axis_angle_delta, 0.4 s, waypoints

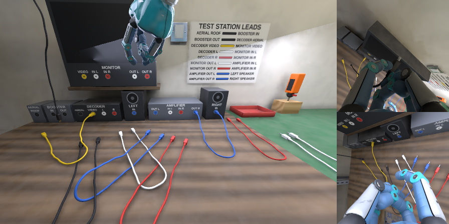R 478 71 1083, 47 45 -76, -55 -52 -66, 0, tips 0 16 98, 15 0 123, 0 -16 72, -15 0 123. L 579 332 1427, 71 2 -70, 70 0 71, 0, tips 0 -16 97, 10 0 123, 0 16 72, -10 0 123. Base. Head 0 20. Camera 170 0 1059, 94 0 -35, 0 -100 0

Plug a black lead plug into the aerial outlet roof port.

right position: 0.0 0.0 0.0; thumb: 0.0 0.7 -1.2; index: 0.0 0.0 0.0; middle: 0.0 -0.1 0.8; ring: 0.0 0.0 0.0
left thumb: 0.0 -0.7 -1.2; index: -1.8 0.0 -1.1; middle: 0.0 0.1 0.7; ring: 1.8 0.0 -1.1
base: 0.0 0.0 0.0
